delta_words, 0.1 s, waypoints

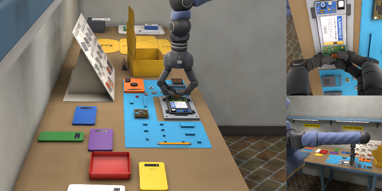R 143 593 1709, 0 100 0, -100 0 9, 9, tips 0 -17 159, 15 16 161, -15 13 159. Base. Camera 622, 1 33 94, 100 -3 0

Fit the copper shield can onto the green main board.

R left 1 down 4 tipaway 4 ccw 1 tipleft 4 close 9t500502499i500497499m500501500 B500500500
